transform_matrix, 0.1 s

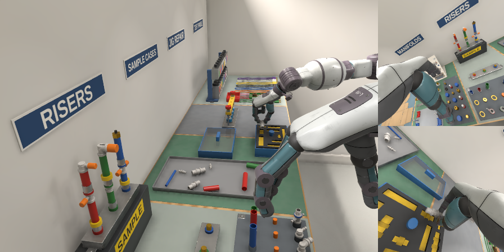R 492 -622 104, -4 -20 -98, 97 -23 1, 2, tips 22 42 153, 24 74 155, 9 55 80. L 584 418 445, 0 0 -100, -100 0 0, 119, tips 22 14 152, 30 -130 154, 6 -130 154. Base. Camera 722 761 714, 9 -91 -41, -100 -7 -6
right matrix: 0.230 0.973 -0.035 0.492 0.952 -0.232 -0.201 -0.622 -0.203 0.013 -0.979 0.104; gripper: 0.002; thumb: 0.022 0.042 0.153; index: 0.024 0.074 0.155; middle: 0.009 0.055 0.080
left matrix: 0.001 -1.000 0.003 0.584 -1.000 -0.001 -0.003 0.418 0.003 -0.003 -1.000 0.445; gripper: 0.119; thumb: 0.022 0.014 0.152; index: 0.030 -0.130 0.154; middle: 0.006 -0.130 0.154
base: 0.000 0.000 0.000

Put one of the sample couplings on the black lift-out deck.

right matrix: 0.243 0.969 -0.032 0.492 0.947 -0.245 -0.208 -0.624 -0.210 0.020 -0.978 0.094; gripper: 0.000; thumb: 0.023 0.049 0.151; index: 0.025 0.068 0.152; middle: 0.009 0.056 0.079
